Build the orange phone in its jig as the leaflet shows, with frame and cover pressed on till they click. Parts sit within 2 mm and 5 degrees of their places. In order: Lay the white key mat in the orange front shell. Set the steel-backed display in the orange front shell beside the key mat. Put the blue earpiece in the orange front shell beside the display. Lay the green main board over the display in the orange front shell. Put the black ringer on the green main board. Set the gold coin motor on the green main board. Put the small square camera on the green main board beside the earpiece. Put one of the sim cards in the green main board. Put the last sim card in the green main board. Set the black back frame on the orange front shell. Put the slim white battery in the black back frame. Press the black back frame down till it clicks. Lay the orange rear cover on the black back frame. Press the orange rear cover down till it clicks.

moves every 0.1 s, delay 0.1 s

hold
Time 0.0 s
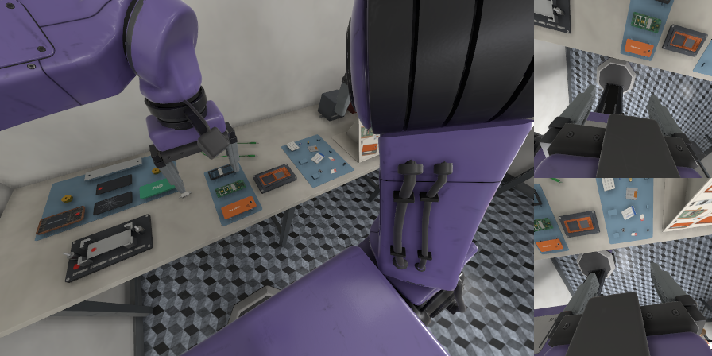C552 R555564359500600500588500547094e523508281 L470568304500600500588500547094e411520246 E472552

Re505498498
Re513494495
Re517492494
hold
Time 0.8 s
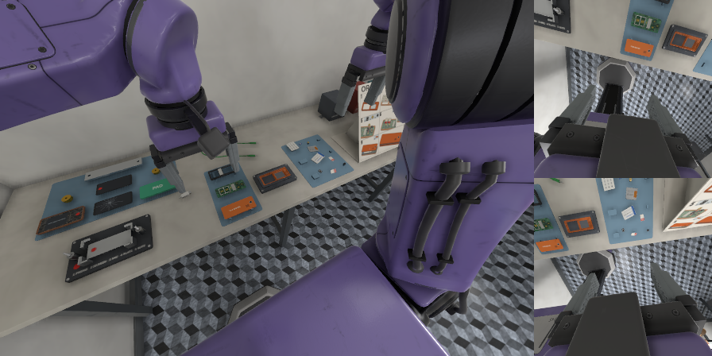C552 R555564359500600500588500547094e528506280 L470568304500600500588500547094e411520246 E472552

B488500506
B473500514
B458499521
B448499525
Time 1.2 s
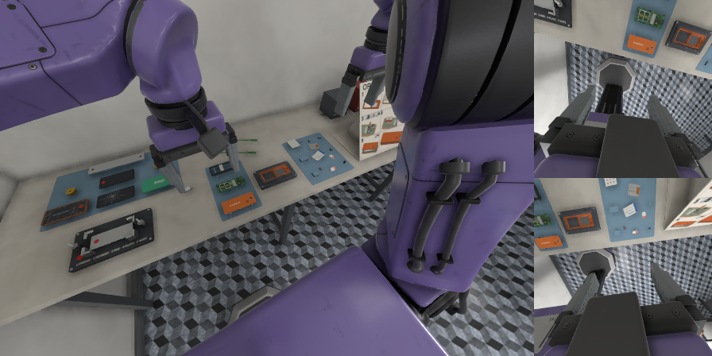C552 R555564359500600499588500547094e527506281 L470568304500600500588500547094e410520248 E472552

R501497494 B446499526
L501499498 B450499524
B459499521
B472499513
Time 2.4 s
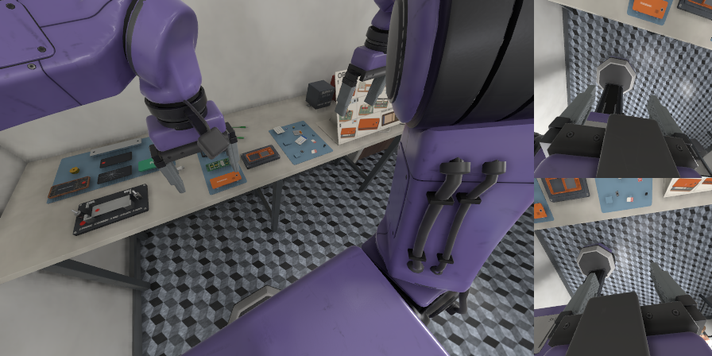C552 R555564359500600500588500547094e526506280 L470568305500600500588500547094e410520244 E472552

B500500434
B500500429
B499500425
L502499499 B499500422
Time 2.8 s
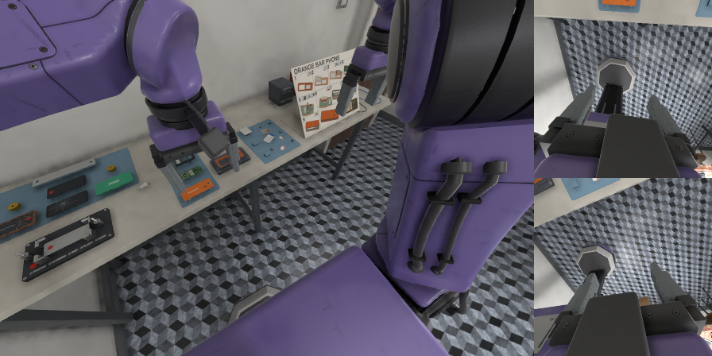C552 R556564359500600500588500547094e528506279 L470568304500600500588500547094e411520245 E472552

B500500420
B500500419
R500500500 B500500419
B499500421
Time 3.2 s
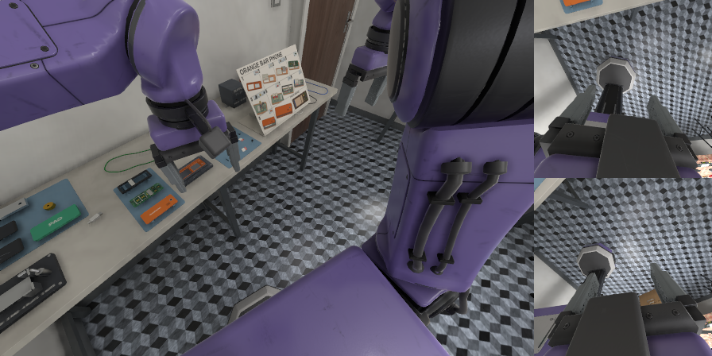C552 R556564359500600500588500547094e528506279 L471568305500600500588500547094e411520246 E472552

B499500424
B500500429
R499499499 B500500434
B500500441
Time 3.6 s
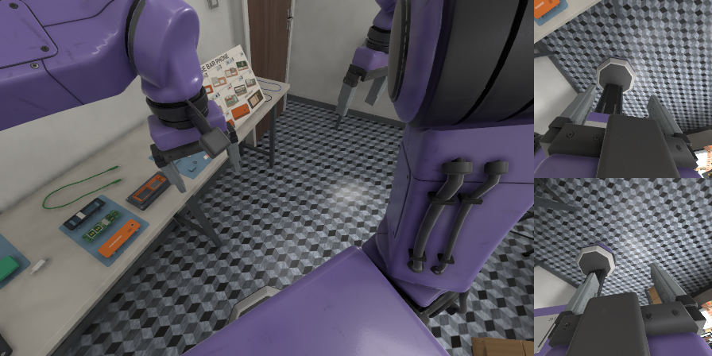C552 R556564359500600500588500547094e528506280 L471568305500600500588500547094e411520246 E472552

B500500448
L499500499 B500500457
R499500500 B499500465
B499500475
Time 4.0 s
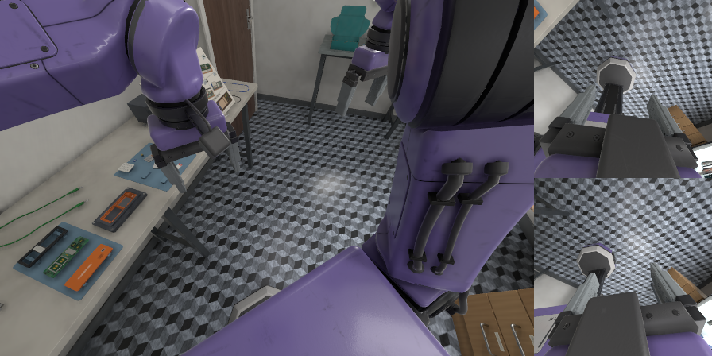C552 R556564359500600500588500547094e528506279 L470568304500600500588500547094e411520246 E472552

B500500485
R498499500 L498500499
B504500506
B510500519
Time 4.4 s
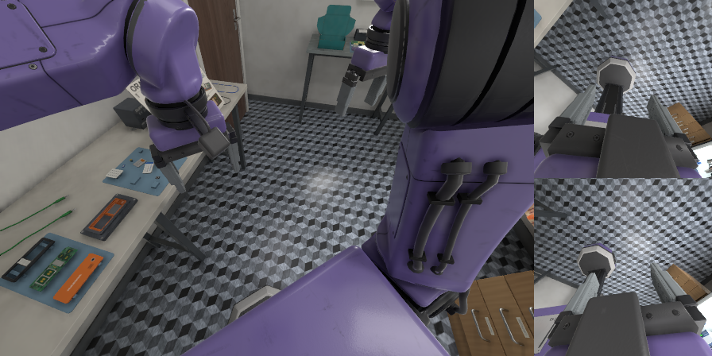C552 R555564359500600500588500547094e528506279 L470568304500600500588500548094e410520246 E472552

L499500501 B517500533
R496501503 B524501545
L497501502 B530501555
B534502562
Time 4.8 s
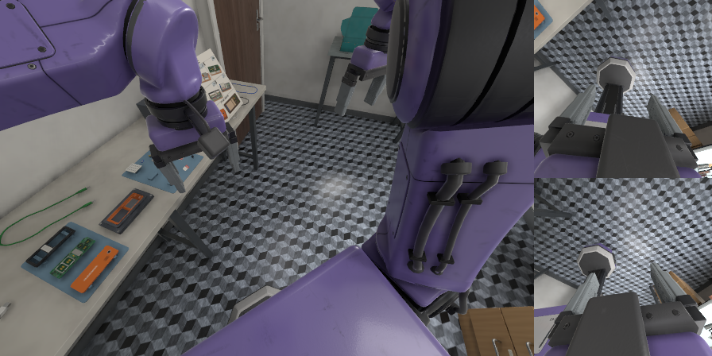C552 R555564359500600500588500547094e527506280 L470568304500600500588500548094e410520246 E472552

B537502569
B540503574
B542503576
R498500500 L498500500 B542503577
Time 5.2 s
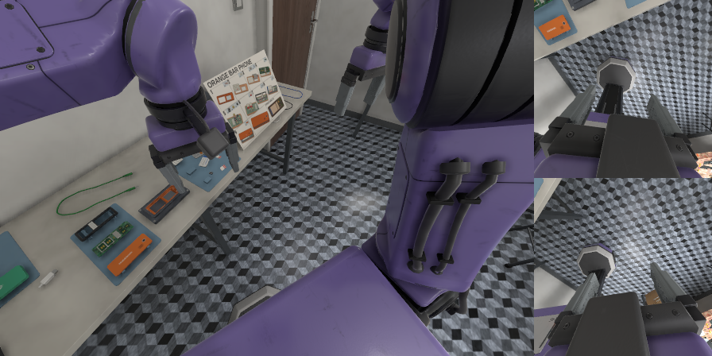C552 R555564359500600500588500547094e527506280 L470568304500600500588500548094e410520246 E472552

B541503575
B539503572
B537502566
B533502558
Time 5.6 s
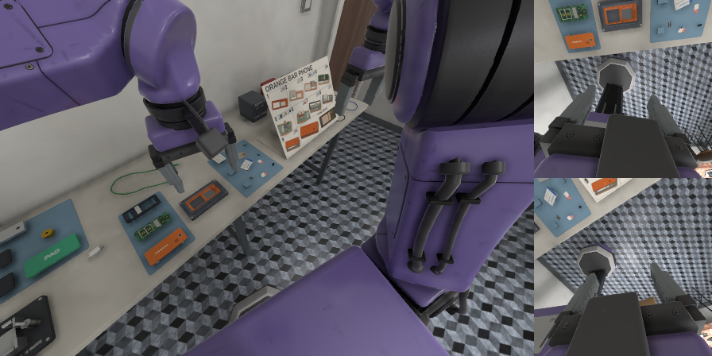C552 R555564359500600500588500547094e528506279 L470568304500600500588500547094e411520245 E472552

B527502550
B521501540
R502499497 L502499498 B515501527
R503499497 B509501515
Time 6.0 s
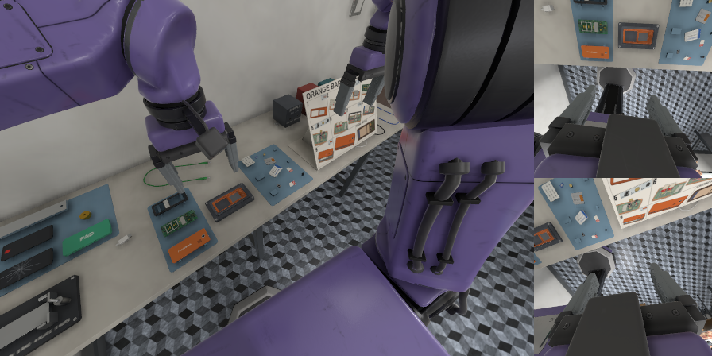C552 R555564359501600500588500547094e528506279 L470568304500600500588500547094e411520245 E472552

R504499498
hold
L502500499
hold
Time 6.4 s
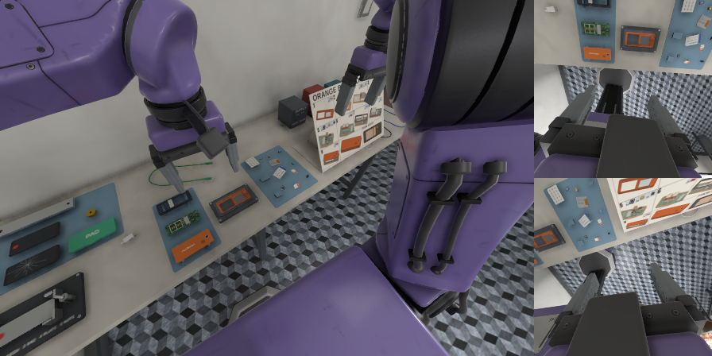C552 R555564359500600500588500547094e528506280 L470568304500600500588500548094e410520246 E472552

hold
hold
hold
hold
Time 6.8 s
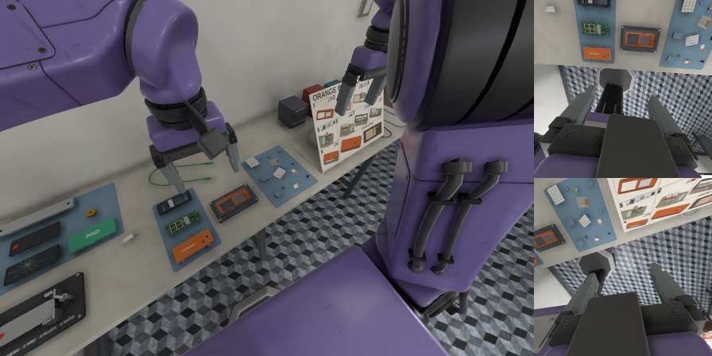C552 R555564359500600500588500547094e528506279 L470568304500600500588500547094e411520246 E472552

B500500500 E501500
E513503
E532507
E545510
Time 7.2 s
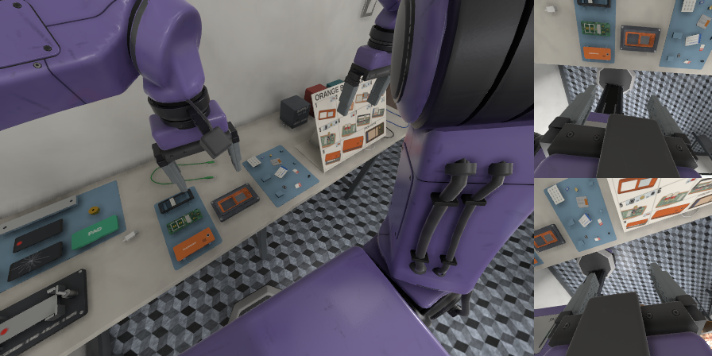C553 R564564355500600500591500541094e531506277 L476568306500600500591500541094e412520252 E476553

E541509
hold
hold
hold
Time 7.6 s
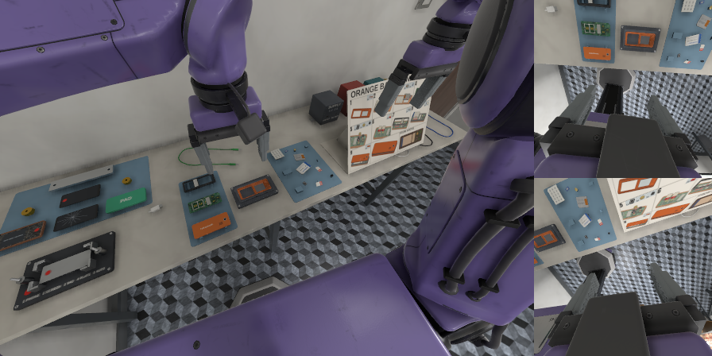C554 R578563347500600500595500530094e536505274 L484567309500600500595500530094e415520262 E483554

hold
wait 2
R498502500 L498502501500498500500
R486513502500499500500 L488510506500488500500
R472525503500498500500 L476520512500477500500
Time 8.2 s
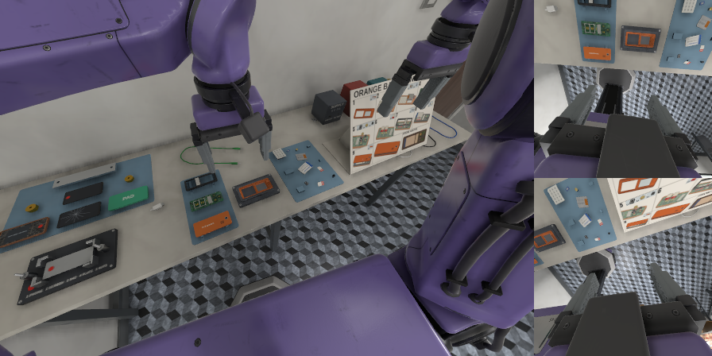C554 R576565347500600500595500530094e535505274 L483568310500600500594500535094e413520263 E483554

R460536505500497500500e483505497 L465529517500468500500
R455540506500496500500e488503496 L459533519500464500500
R454542506500496500500e495501496 L458534520500461500500
R455542505500496500500e500500498 L460534520500461500500
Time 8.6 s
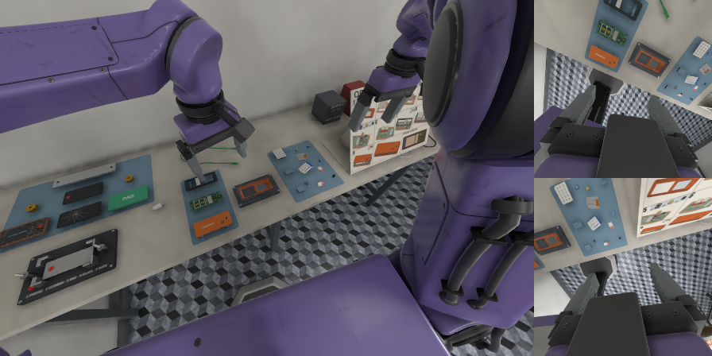C554 R561579349501600500594499535094e531507273 L469580316500600500569500572094e405525262 E483554

R455542505500496501500e506498502 L461534520500461500500
R455542505500496501500e511498506 L460534520500461500500
R457538505501496501500e509499510 L459534520500461501500
R464532504e506501511 L459534520500461501500
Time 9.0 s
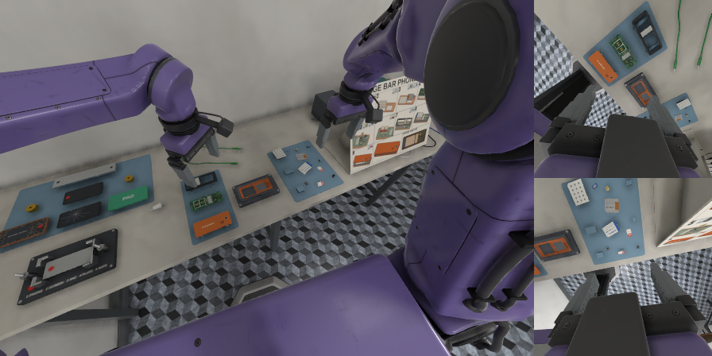C554 R544595351500600500592500539094e533506275 L454593324500600499524501597094e397531262 E483554

R477519503500498500500e503501508 L459533520501461501500
R491508501500499500500 L460533519501462500500
L463530518501465500500
L469526515500470500500
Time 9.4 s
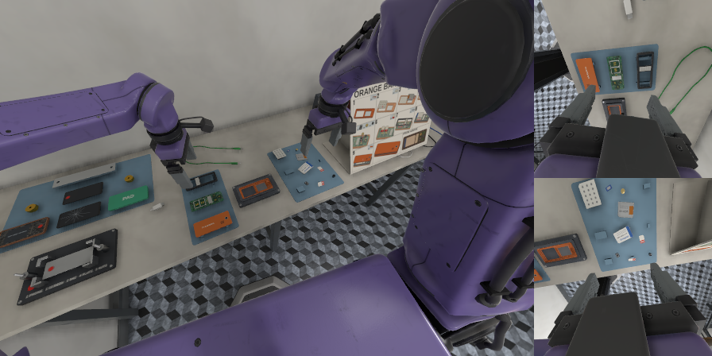C554 R538600351500600500591500541094e534507277 L439606331500600500475500597094e392537263 E483554

R500500500 L481517509500481501500
L492507504
hold
hold
